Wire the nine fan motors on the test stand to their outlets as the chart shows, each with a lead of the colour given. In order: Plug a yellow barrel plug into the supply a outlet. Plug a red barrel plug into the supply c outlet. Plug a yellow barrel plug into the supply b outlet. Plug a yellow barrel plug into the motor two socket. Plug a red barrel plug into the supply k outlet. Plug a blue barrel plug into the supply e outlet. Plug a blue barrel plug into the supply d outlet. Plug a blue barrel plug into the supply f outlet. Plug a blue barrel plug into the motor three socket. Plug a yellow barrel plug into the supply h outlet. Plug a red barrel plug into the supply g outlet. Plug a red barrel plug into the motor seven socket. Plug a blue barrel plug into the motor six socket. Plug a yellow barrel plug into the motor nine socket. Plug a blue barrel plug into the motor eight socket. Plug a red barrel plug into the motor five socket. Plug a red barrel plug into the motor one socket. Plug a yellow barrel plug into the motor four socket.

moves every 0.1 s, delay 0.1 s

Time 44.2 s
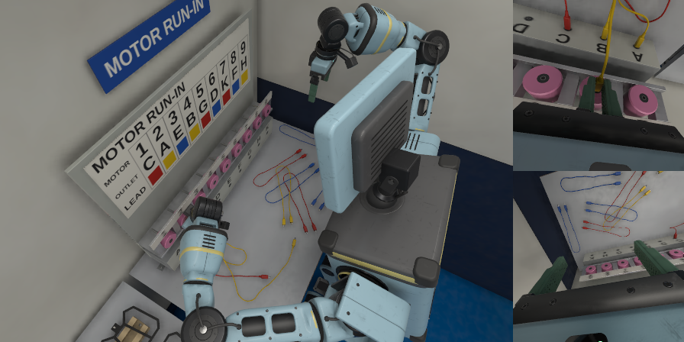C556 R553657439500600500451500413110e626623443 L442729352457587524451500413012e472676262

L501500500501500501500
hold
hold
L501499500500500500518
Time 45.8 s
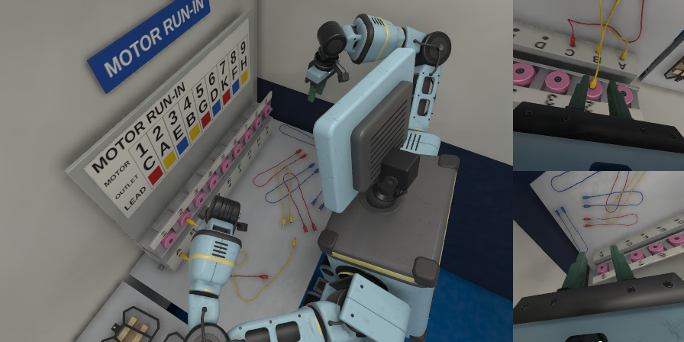C556 R552669442495600506429500430031e630626444 L461714342463591520454501411030e475669254

R499556518508534505500 L554464468493494484500
R499561520509536505500 L554468468493494485500
R499564520510536503500e479498503 L545473473494495488500
R500565519510536501500e468506510 L534480479496497491500
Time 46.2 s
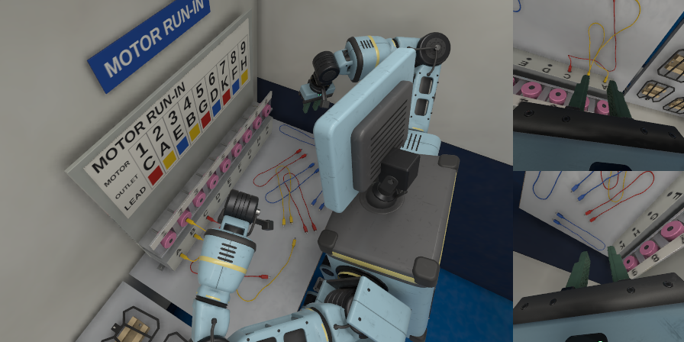C556 R551692449495598520404500472030e630627445 L483699328482598508462501408030e478660249

R500566519510535500500e462517518 L519489489
R501566518509534499500e458527522
R504565516509533498500e457533522 L501499500499500499500
R508566513509533497500e458540521
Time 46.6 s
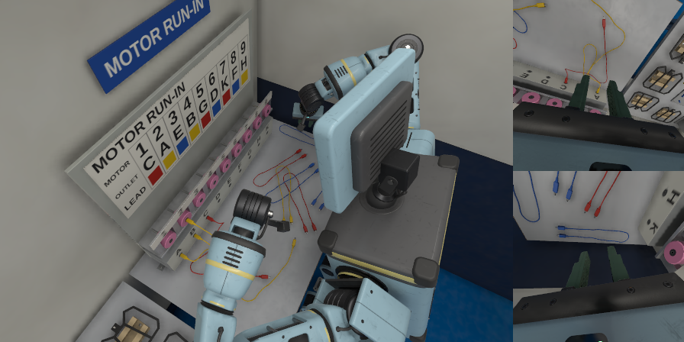C556 R551720457509594533403501524030e614633452 L493694322490599504464500407030e480657247

R512566509508532497500e463546519
R515566506507530496500e468549516
R509563508506525496500e469548511
R499558511504519497500 L500500501
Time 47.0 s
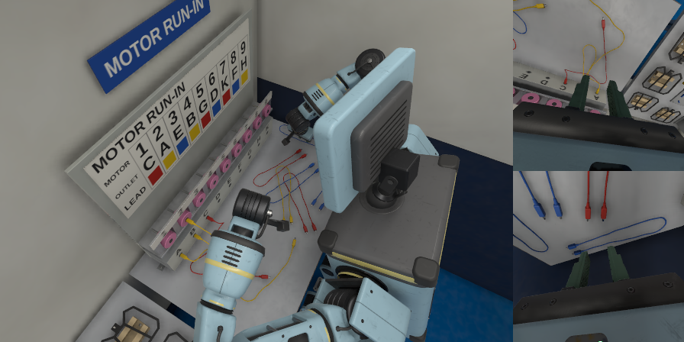C556 R556748462531589534425501566030e597652460 L493694322490599504465500406030e480657247

R489544512502510499500
R484529511500503500500
R488513507 L500500499
R496505502
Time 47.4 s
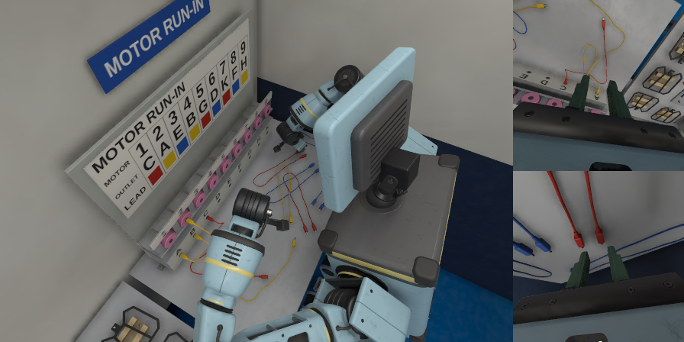C556 R553768467540586531438501578030e585666460 L493694323490599504465500406030e480657247

hold
hold
R499507500
R499515499500501500500
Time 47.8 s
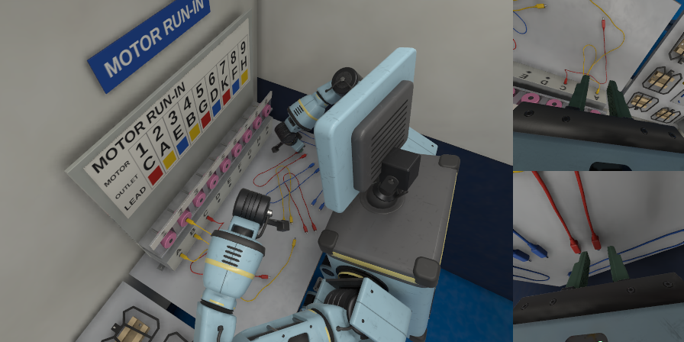C556 R553769467540586531438500578030e584667459 L493694322490599504465500407030e480657247

R499516499
R499512500
hold
R500502500
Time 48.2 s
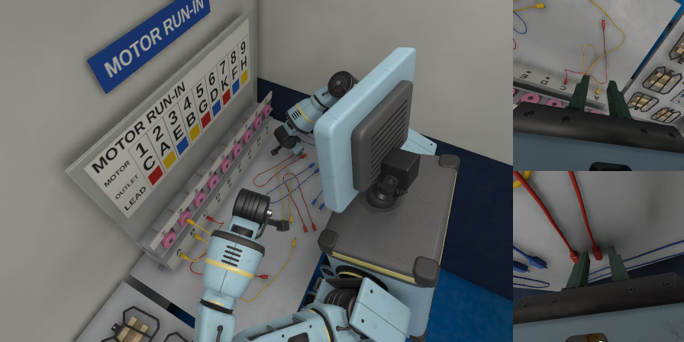C556 R552775467540586531439501579030e581671459 L493694322490599504465500407030e480657247

hold
R500500500500500500470
R500500500
hold
hold
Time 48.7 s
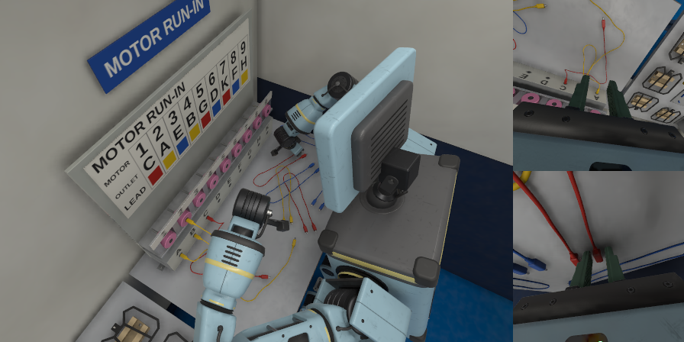C556 R552775467540586531439500579015e581671459 L493694322490599504465500407030e480657247

hold
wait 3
R500493500
R502486499500499500500
R511483495500495499500
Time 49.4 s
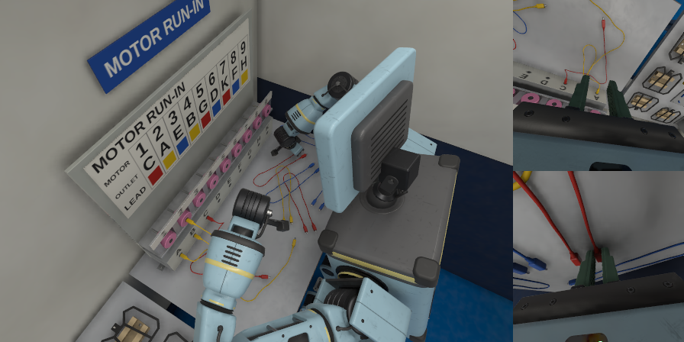C556 R552774467540586531438500579012e581670459 L493694322490599504465500406030e480657247

R520486491499488498500e520488506
R511488497497474497500e524494508
R496490506496461495500e516497505
R489492509497456493500
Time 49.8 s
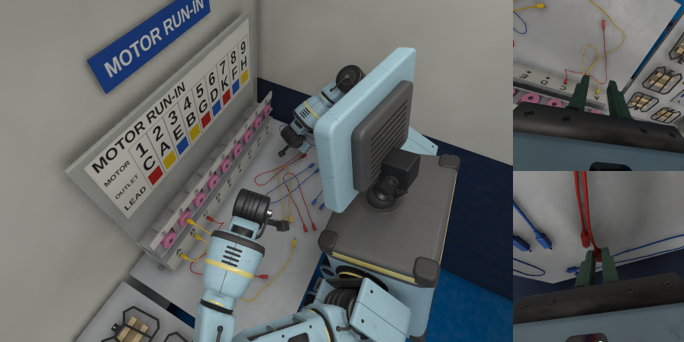C556 R557768465535586537423503564012e589666461 L493694322490599504465500407030e480657247

R489494508498455493500
R487495509499455493500
R486497510500455493500
R483498511501455493500
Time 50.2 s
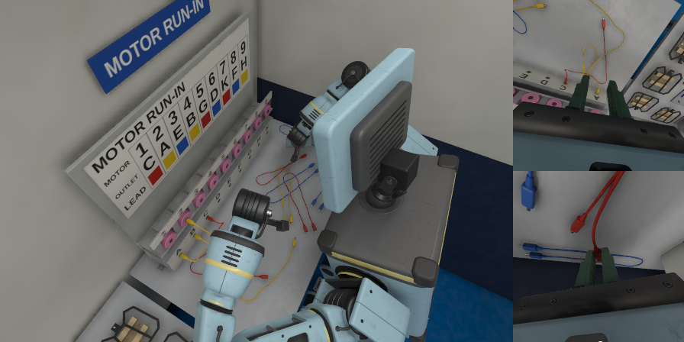C556 R552765469514585550401514503012e592662462 L493694322490599504465500406030e480657247

R479498511502454493500
R476499512504454494500
R472499514504456495500
R462499519504464496500e499500500
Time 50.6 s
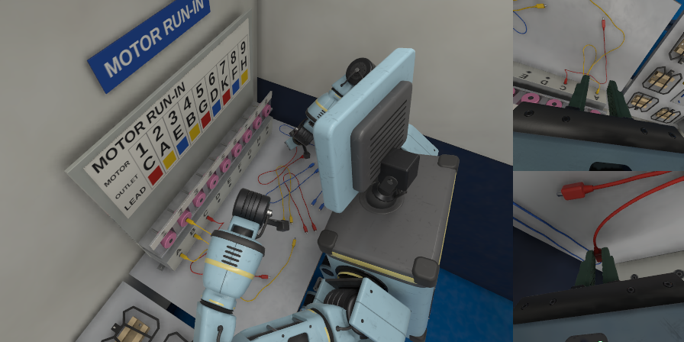C556 R543765473486584553423524441012e596659462 L493694322490599504465500407030e480657247

R454499524503474497500e493509501
R458499522502486499500e487512500
R468499517e487511500
R482499509e493507500
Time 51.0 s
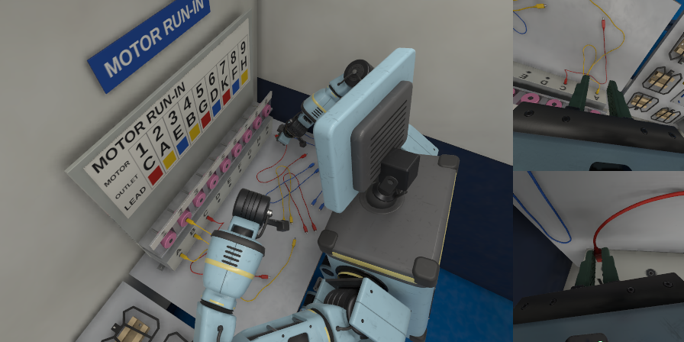C556 R526765483470583548453531417012e593661461 L493694322490599504465500407030e480657247

R494500503e499504500
hold
hold
hold
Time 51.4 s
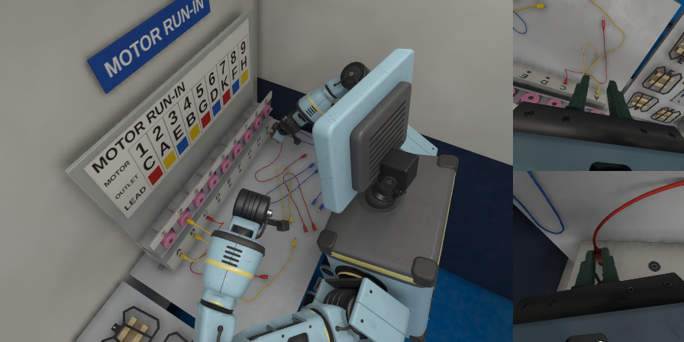C556 R522764485469582548453531417012e591663461 L493694322490599504465500406030e480657247

hold
R499501500
R498502501499500500500
R496502501
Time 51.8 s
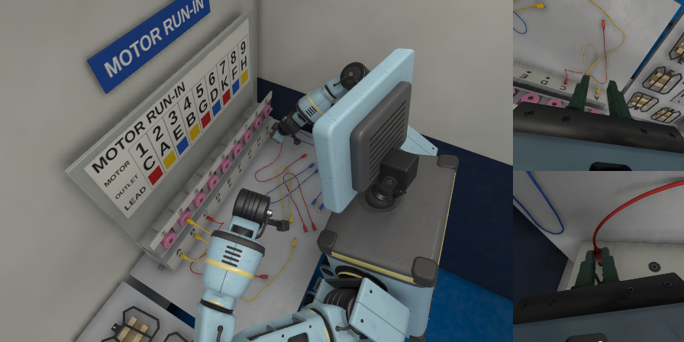C556 R521764485469582548453530417012e591663461 L493694322490599504465500407030e480657247

R495500502
R494500502
R494500503e499502500
R493501504e500505501
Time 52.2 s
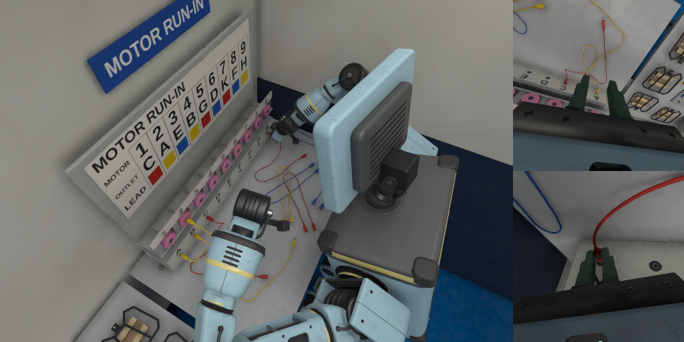C556 R520765486470583547453530417012e590664461 L493694322490599504465500407030e480657247

R492501504e502507502
R491501505e499507501
R490501505
R489501506500499501500
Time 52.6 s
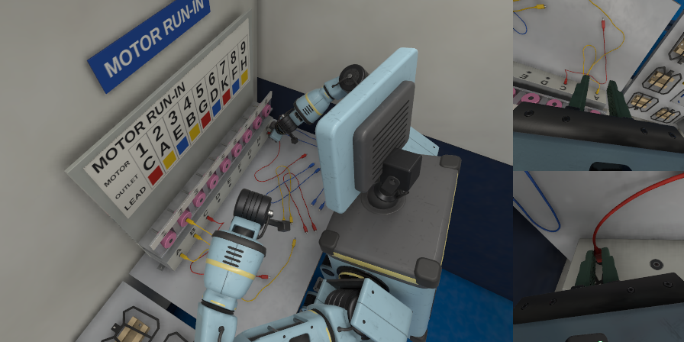C556 R518765487470583547453530417012e590666461 L493694322490599504464500407030e480657247

R499501501500500500500
hold
R498501500500499501500
hold
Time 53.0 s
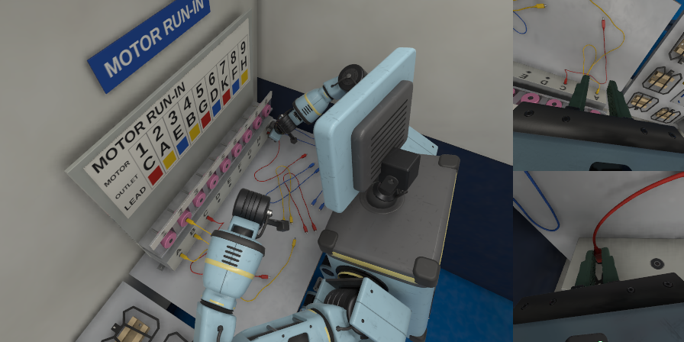C556 R518765487471583547453530417012e590666461 L493694322490599504465500406030e480657247

hold
hold
R499501499
R501501499
hold
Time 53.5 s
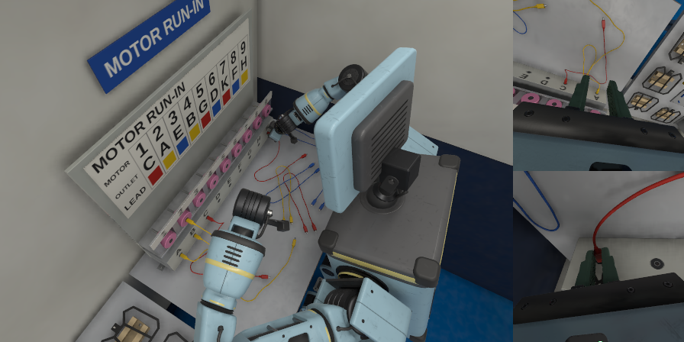C556 R518765487470583547453530417012e590666462 L493694322490599504465500406030e480657247

R501500498500499500500
hold
hold
R500500500500500500500
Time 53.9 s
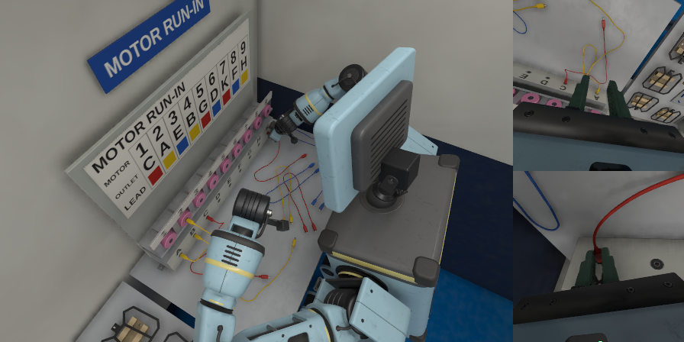C556 R518765487469583547453530417012e590666462 L493694322490599504465500406030e480657247

hold
hold
hold
R500500500500500500518
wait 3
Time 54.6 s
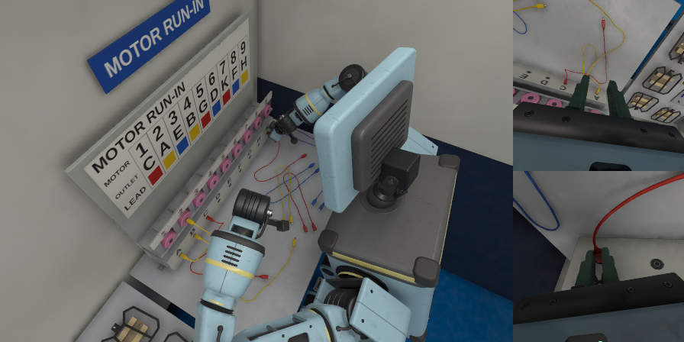C556 R518765487469583547453530417012e590666462 L493694322490599504465500407030e480657247

hold
hold
R501499499
R504493495
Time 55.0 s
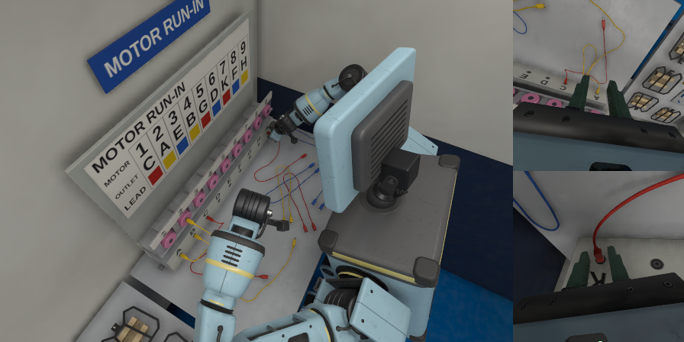C556 R518765487469583547453530417030e590666462 L493694322490599504465500407030e480657247

R507485491
R514478487499500500500
R520473484499500499500
R527467476497502498500
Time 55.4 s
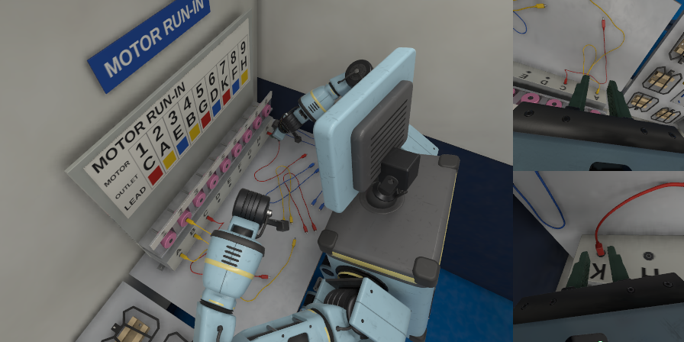C556 R523757482469583547453529417030e595662462 L493694322490599504465500407030e480657247

R532462467495503497500
R526457460492504497500
R516454456490505496500
R506453454489506495500
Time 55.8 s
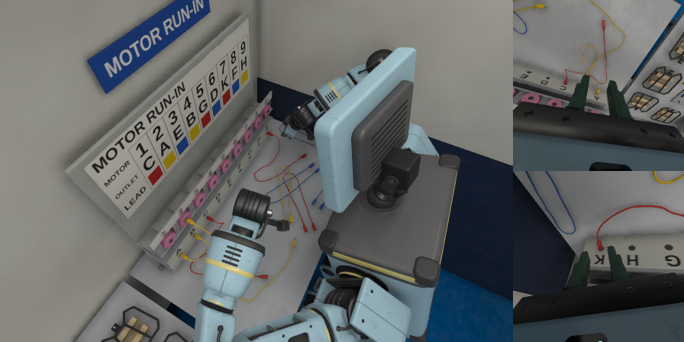C556 R534740467474588540450523416030e610652462 L493694322490599504465500407030e480657247

R500453452489506494500
R500454450489505494500
R504456448489505495500
R508459445488505496500
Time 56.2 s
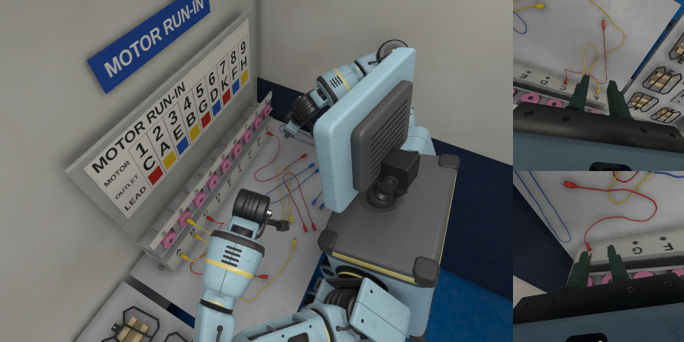C556 R535720447483595528445514418030e611640456 L493694322490599504465500406030e480657247

R510460444488504496500
R511461444489504496500e500482487
R510461444489504496500
R509466452490503497500
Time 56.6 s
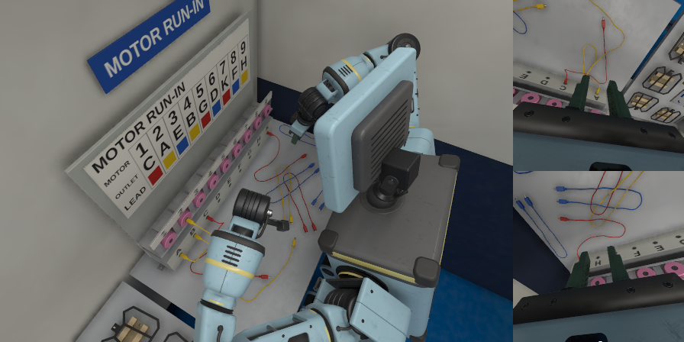C556 R539703424489599513441504420030e612631450 L493694322490599504465500406030e480657247

R507473463493501498500
R504484478
R501494491
hold
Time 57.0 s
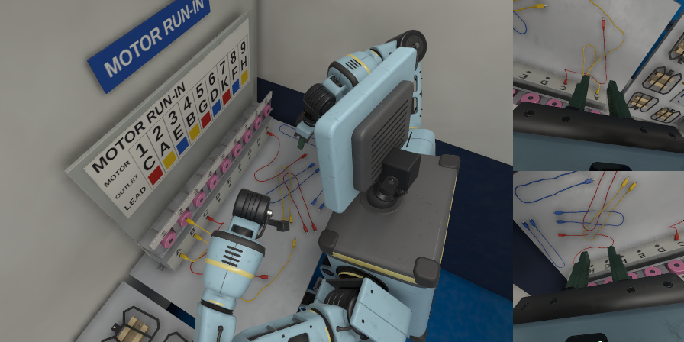C556 R542694410492599506440500420030e612625445 L493694322490599504465500407030e480657247

hold
hold
hold
B498501500
B489507500
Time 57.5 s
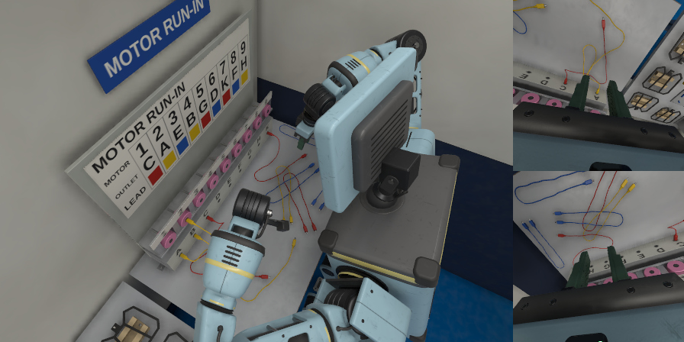C556 R542694410492599506440499420030e611625445 L493694322490599504465500407030e480657247

B476515500
B464523500
B456527500
B454528500
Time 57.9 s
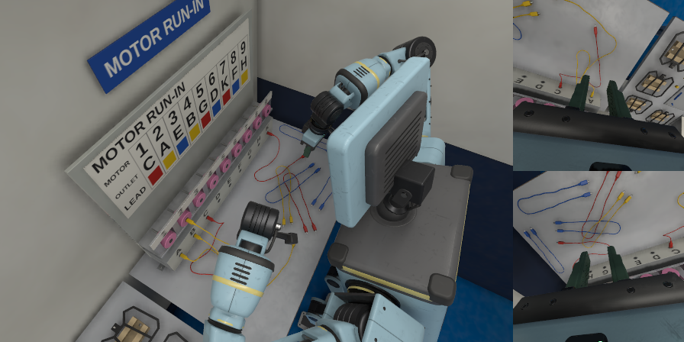C556 R548694399492600505439499420030e616625436 L499694311490599503465500406030e485657238

B458526500
B467520500
B480512500
hold
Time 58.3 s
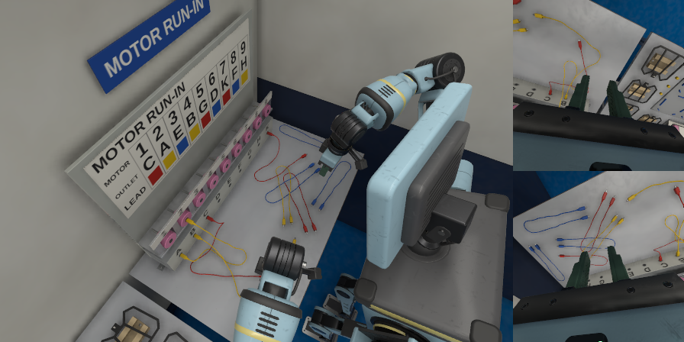C556 R558693381492599506440500420030e627625418 L509694293490599504465500407030e495657220

hold
hold
hold
hold
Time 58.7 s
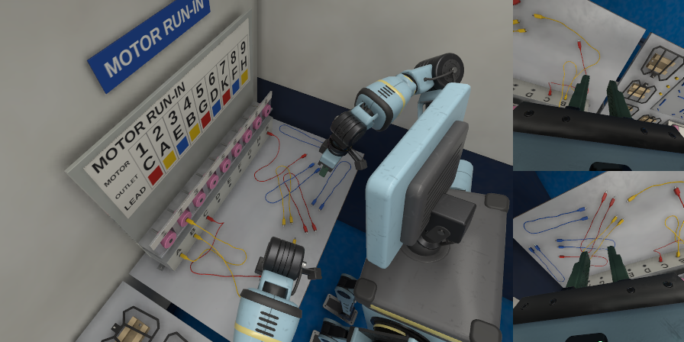C556 R558694382492600505439499420030e628625416 L509694294490599503465500407030e496657218

hold
hold
hold
R500510503501491502500
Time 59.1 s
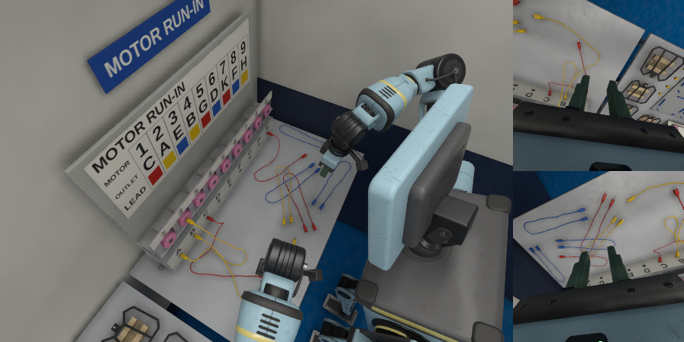C556 R558694381492600506440499420030e628625416 L509694293490599504465500407030e496657218

R501522506503480505500
R503536511504469507500
R503547513503462509500
R503555514502458511500
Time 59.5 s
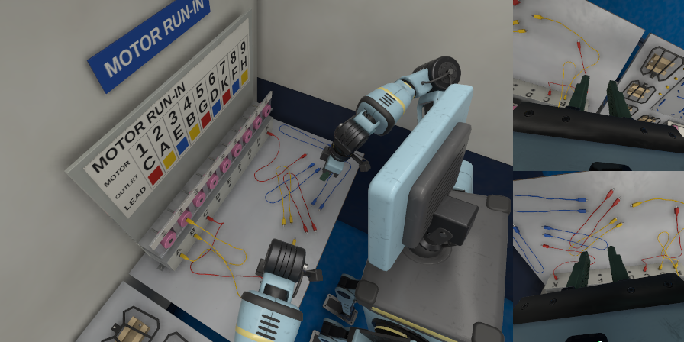C556 R559705384482598505470499405030e630631421 L509694293490599504465500406030e496657218

R504558514500458512500
R505559513499460511500e529562525
R505558513498462510500e529557518
R505555512497465509500
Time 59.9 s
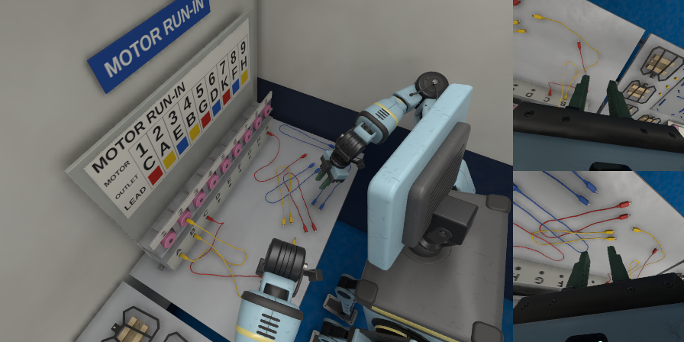C556 R560730390468594489530499405030e640654433 L509694293490599504464500407030e496657218

R505551510496469508500
R505550509496472507500
R505549508496474506500
R505548507496477505500
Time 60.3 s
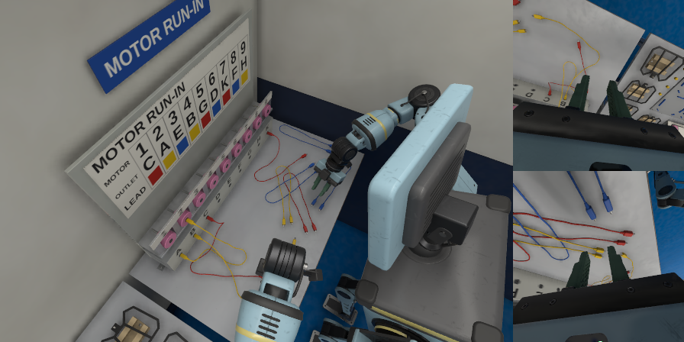C556 R563753394467589468569499427030e645669436 L509694293490599504465500407030e496657218

R503542506498486503500
R501533504
R501518502
R501506501
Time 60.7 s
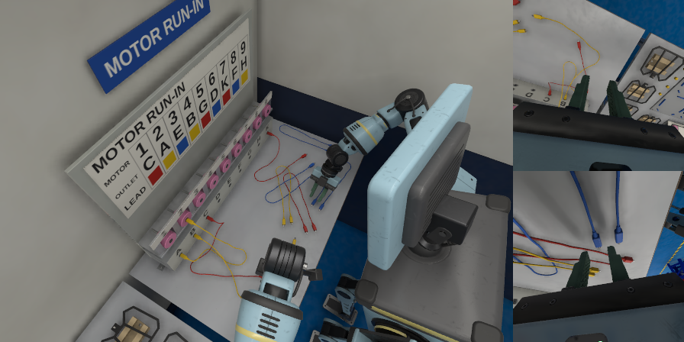C556 R564769396471587459580499440030e638675438 L509694293490599504465500406030e496657218

hold
hold
R498507498
R498515497
